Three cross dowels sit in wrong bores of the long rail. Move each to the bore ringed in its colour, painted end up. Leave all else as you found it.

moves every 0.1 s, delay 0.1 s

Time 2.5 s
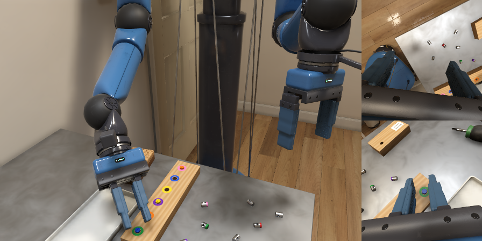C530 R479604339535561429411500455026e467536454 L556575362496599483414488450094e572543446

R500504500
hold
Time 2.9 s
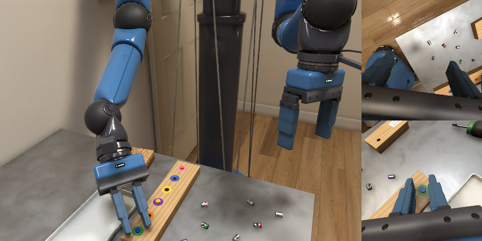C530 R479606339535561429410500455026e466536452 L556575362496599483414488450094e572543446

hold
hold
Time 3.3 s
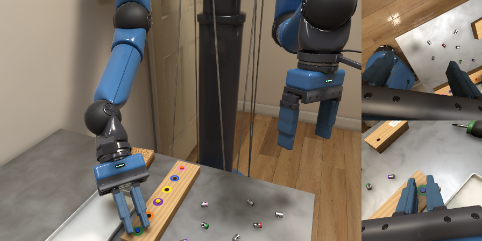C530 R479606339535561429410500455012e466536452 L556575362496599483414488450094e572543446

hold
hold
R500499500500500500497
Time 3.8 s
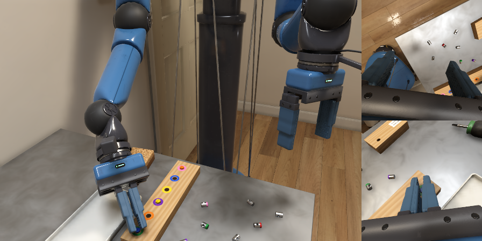C530 R479606339535561429411500455009e466536452 L556575362496599483414488450094e572543446

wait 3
R500497500
R500494500
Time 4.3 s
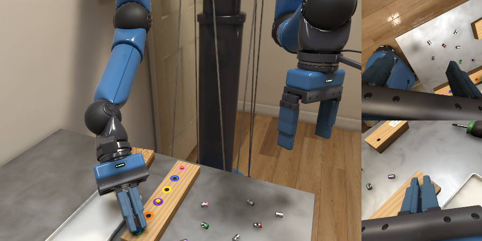C530 R479606339535561429410500455009e466536452 L556575362496599483414488450094e572543446

R500491500
R501490502
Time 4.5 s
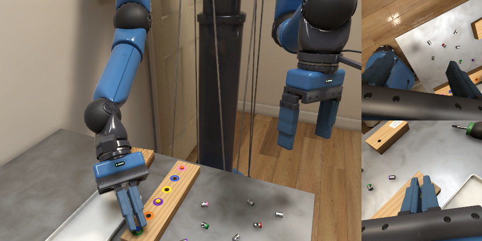C530 R479605339535561429411500455009e466536453 L556575362496599483414488450094e572543446

R503490507
R506491514
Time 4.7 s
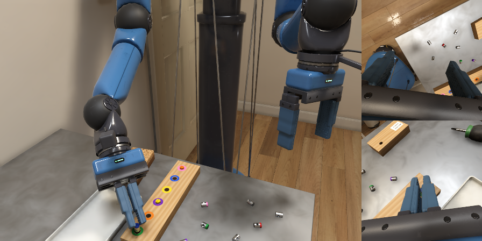C530 R479603339535561429411500455009e467537455 L556575362496599483414488450094e572543446

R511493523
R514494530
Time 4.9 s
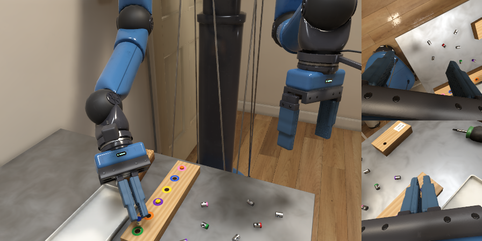C530 R480601342535561429411500455009e467539459 L556575362496599483414488450094e572543446

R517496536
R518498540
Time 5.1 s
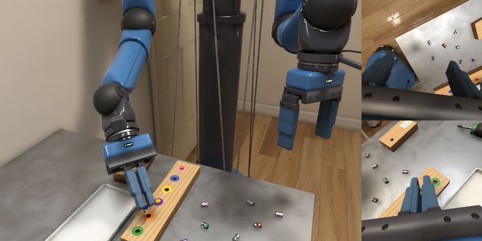C530 R483600349535561429410500455009e469541467 L556575362496599483414488450094e572543446

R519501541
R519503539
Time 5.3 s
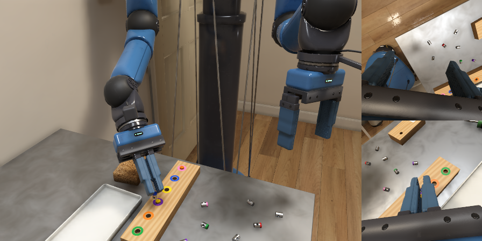C530 R487599358535561429410500456009e470544477 L556575362496599483414488450094e572543446

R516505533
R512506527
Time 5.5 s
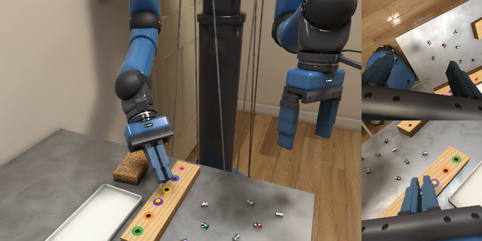C530 R491600366535561429410500456009e471545486 L556575362496599483414488450094e572543446

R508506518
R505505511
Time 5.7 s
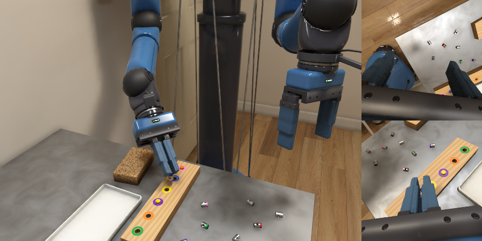C530 R494601373535561429410500456009e471545492 L556575362496599483414488450094e572543446

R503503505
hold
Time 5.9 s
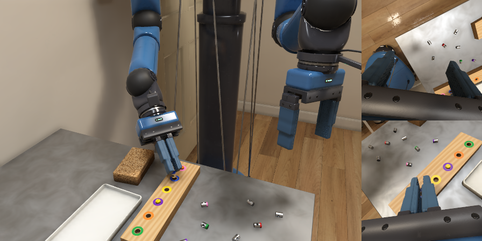C530 R495602375535561429410500456009e471545494 L556575362496599483414488450094e572543446

hold
hold
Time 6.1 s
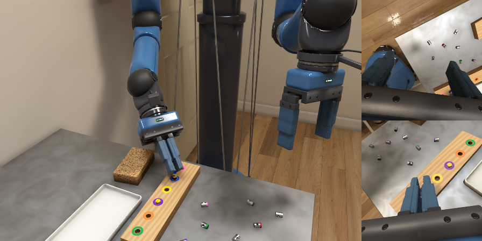C530 R495602376535561429410500455009e471545494 L556575362496599483414488450094e572543446

R500500500504499501500
R500501500507500503500
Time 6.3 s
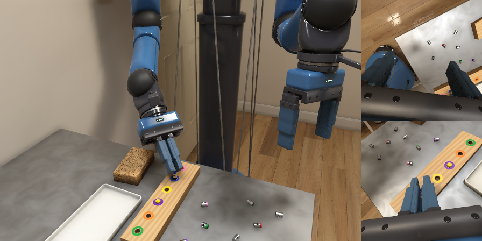C530 R495603376535562430411500455009e471545494 L556575362496599483414488450094e572543446

R500501499508500504500
R501500498508500504500
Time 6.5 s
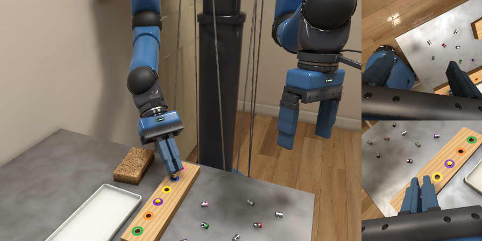C530 R495603376534567433411500455009e471545493 L556575362496599483414488450094e572543446

R500501499
R500503500502500501500
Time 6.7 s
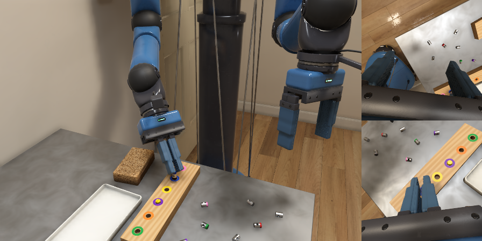C530 R495603375532571437411500455009e471545491 L556575362496599483414488450094e572543446

R500504501
R500504500
